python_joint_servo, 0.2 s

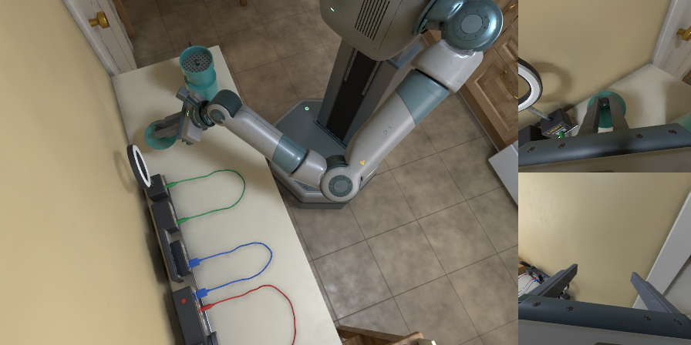R joints 55 76 5 141 -106 89 47, 492 -411 1433, 95 7 -29, 8 -100 -1, 128. L joints 51 4 -66 96 -152 63 27, 648 -224 975, 50 -61 -62, -77 -63 0, 21. Torso joints 787. Base. Camera 784 322 1917, -25 -25 -94, -72 70 1
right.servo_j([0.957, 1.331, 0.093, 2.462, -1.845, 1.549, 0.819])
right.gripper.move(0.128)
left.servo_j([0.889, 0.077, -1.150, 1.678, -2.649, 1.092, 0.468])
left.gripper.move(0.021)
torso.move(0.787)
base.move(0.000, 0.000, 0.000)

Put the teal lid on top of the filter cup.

left.servo_j([0.960, 0.061, -1.110, 1.760, -2.600, 1.219, 0.502])
left.gripper.move(0.014)
